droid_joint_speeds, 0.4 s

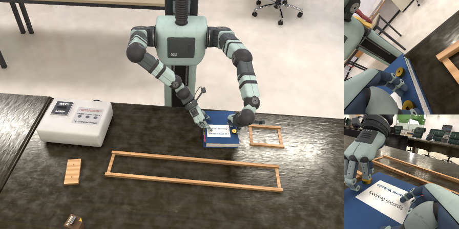R joints 111 3 51 102 16 30 11, 494 141 44, -3 65 -76, 100 7 2, 35, tips 17 9 105, 14 77 105, 5 37 61, -8 34 54. L joints 108 13 5 47 -29 -98 -143, 528 260 49, 1 0 -100, 96 27 1, 35, tips 15 -16 104, 20 -63 106, 6 -63 105, -9 -34 55. Torso joints 592. Base. Camera 1559 -22 1170, -71 -1 -71, -2 100 0

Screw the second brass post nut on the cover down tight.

[0.00, 0.00, 0.00, 0.00, 0.00, 0.00, 0.00, 0.53, 0.000, 0.000, 0.000, 0.000, 0.000, 0.000, 0.000, 0.000, 0.000, 0.000, 0.000, 0.000, 0.36, 0.57, 0.34, 0.75, 0.60, 0.95, 1.01, 0.63, -0.003, 0.000, 0.000, 0.000, 0.000, 0.000, 0.000, 0.000, 0.000, 0.000, 0.000, 0.000, 0.000, 0.000, 0.000, 0.000]
